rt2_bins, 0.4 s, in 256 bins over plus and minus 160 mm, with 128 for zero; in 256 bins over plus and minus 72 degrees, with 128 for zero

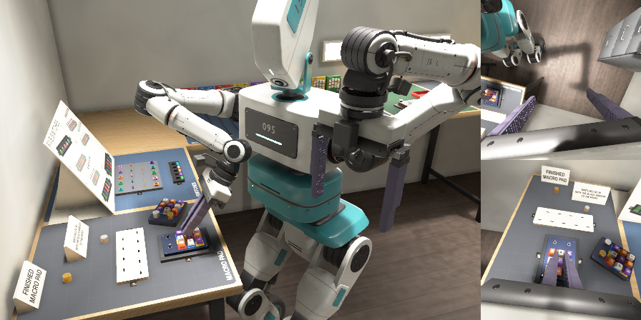R 390 -62 853, 51 -24 -83, -41 -91 0, 13. L 343 398 1126, 0 0 -100, 0 100 0, 128. Base. Camera 857 723 1492, -58 -69 -43, -76 65 -1

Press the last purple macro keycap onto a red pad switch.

0 128 128 124 128 128 128 255 128 128 128 128 128 128 0 128 128 128
